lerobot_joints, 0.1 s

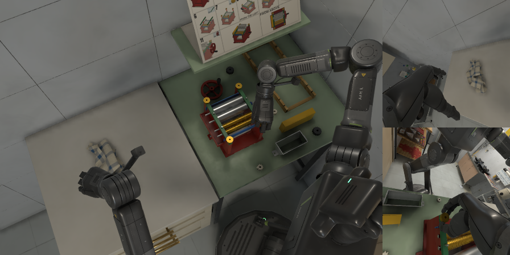R joints -31 103 14 111 134 -73 -101, 280 -348 146, 0 0 -100, -40 92 0, 23, tips 15 27 124, 24 64 126, 6 66 125, -10 40 66, -21 39 59. L joints 89 22 -47 75 49 -102 36, 596 152 387, 0 0 -100, -100 0 0, 96, tips 15 12 123, 21 -106 124, 4 -106 125, -13 -107 122, -28 -104 102. Torso joints 381. Base. Camera 241 254 1329, 22 -36 -91, -89 -45 -3
{"right_j1.pos": -30.5, "right_j2.pos": 103.3, "right_j3.pos": 14.4, "right_j4.pos": 111.0, "right_j5.pos": 133.9, "right_j6.pos": -73.3, "right_j7.pos": -100.5, "right_grip.pos": 24, "right_thumb_x.pos": 15.1, "right_thumb_y.pos": 26.9, "right_thumb_z.pos": 123.8, "right_index_x.pos": 23.7, "right_index_y.pos": 63.6, "right_index_z.pos": 125.5, "right_middle_x.pos": 6.2, "right_middle_y.pos": 65.6, "right_middle_z.pos": 125.1, "right_ring_x.pos": -9.8, "right_ring_y.pos": 40.2, "right_ring_z.pos": 66.3, "right_little_x.pos": -20.9, "right_little_y.pos": 39.2, "right_little_z.pos": 59.4, "left_j1.pos": 89.1, "left_j2.pos": 21.6, "left_j3.pos": -47.4, "left_j4.pos": 75.5, "left_j5.pos": 48.7, "left_j6.pos": -102.3, "left_j7.pos": 35.7, "left_grip.pos": 100, "left_thumb_x.pos": 15.1, "left_thumb_y.pos": 12.0, "left_thumb_z.pos": 123.1, "left_index_x.pos": 21.1, "left_index_y.pos": -105.7, "left_index_z.pos": 124.2, "left_middle_x.pos": 4.0, "left_middle_y.pos": -106.2, "left_middle_z.pos": 125.3, "left_ring_x.pos": -12.5, "left_ring_y.pos": -106.9, "left_ring_z.pos": 121.5, "left_little_x.pos": -28.1, "left_little_y.pos": -104.4, "left_little_z.pos": 102.2, "t1.pos": 381.3, "forward.pos": 0.0, "left.pos": 0.0, "turn_left.pos": 0.0}

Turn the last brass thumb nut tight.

{"right_j1.pos": -30.6, "right_j2.pos": 103.3, "right_j3.pos": 14.4, "right_j4.pos": 110.9, "right_j5.pos": 133.9, "right_j6.pos": -73.3, "right_j7.pos": -100.6, "right_grip.pos": 2, "right_thumb_x.pos": 18.6, "right_thumb_y.pos": 57.5, "right_thumb_z.pos": 111.7, "right_index_x.pos": 21.6, "right_index_y.pos": 48.3, "right_index_z.pos": 119.4, "right_middle_x.pos": 5.2, "right_middle_y.pos": 49.1, "right_middle_z.pos": 118.1, "right_ring_x.pos": -9.8, "right_ring_y.pos": 40.1, "right_ring_z.pos": 63.9, "right_little_x.pos": -20.9, "right_little_y.pos": 39.2, "right_little_z.pos": 56.5, "left_j1.pos": 89.1, "left_j2.pos": 21.6, "left_j3.pos": -47.4, "left_j4.pos": 75.4, "left_j5.pos": 48.6, "left_j6.pos": -102.3, "left_j7.pos": 35.7, "left_grip.pos": 100, "left_thumb_x.pos": 15.0, "left_thumb_y.pos": 11.9, "left_thumb_z.pos": 123.1, "left_index_x.pos": 21.1, "left_index_y.pos": -105.6, "left_index_z.pos": 124.2, "left_middle_x.pos": 3.9, "left_middle_y.pos": -106.2, "left_middle_z.pos": 125.3, "left_ring_x.pos": -12.6, "left_ring_y.pos": -106.9, "left_ring_z.pos": 121.5, "left_little_x.pos": -28.2, "left_little_y.pos": -104.4, "left_little_z.pos": 102.2, "t1.pos": 381.3, "forward.pos": 0.2, "left.pos": 0.0, "turn_left.pos": 0.0}
